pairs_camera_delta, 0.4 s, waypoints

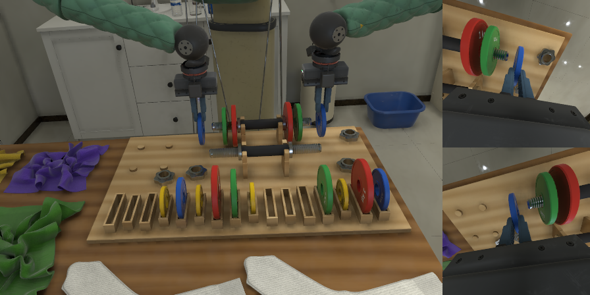R -60 -87 1064, 7 84 53, 100 -5 -5, 10. L 275 -110 1042, 7 84 53, 100 -5 -6, 10. Camera 613, -7 -84 -54

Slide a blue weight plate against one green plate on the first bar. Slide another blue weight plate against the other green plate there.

R: position x=+23 y=-8 z=+12 rotation rx=+0.2 ry=+0.0 rz=-0.1 grip=-10 | L: position x=-17 y=+0 z=+19 rotation rx=+0.2 ry=+0.0 rz=-0.1 grip=-10
